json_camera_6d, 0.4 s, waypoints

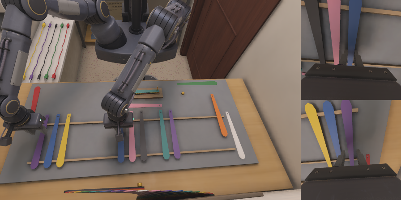R -456 129 679, -7 52 85, -99 3 -10, 35. L -130 130 733, -7 52 85, -99 3 -10, 19. Base. Camera 1552, 7 -52 -85
{"right": {"position": [-0.456, 0.129, 0.679], "rotation": [0.079, 0.854, -0.515, -0.994, 0.030, -0.103], "gripper": 0.035}, "left": {"position": [-0.130, 0.130, 0.733], "rotation": [0.082, 0.852, -0.517, -0.994, 0.035, -0.100], "gripper": 0.019}, "base": [0.000, 0.000, 0.000]}

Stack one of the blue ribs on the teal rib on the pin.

{"right": {"position": [-0.456, 0.129, 0.679], "rotation": [0.079, 0.854, -0.515, -0.994, 0.030, -0.103], "gripper": 0.035}, "left": {"position": [-0.120, 0.091, 0.696], "rotation": [-0.028, 0.851, -0.525, -0.997, -0.059, -0.043], "gripper": 0.013}, "base": [0.000, 0.000, 0.000]}
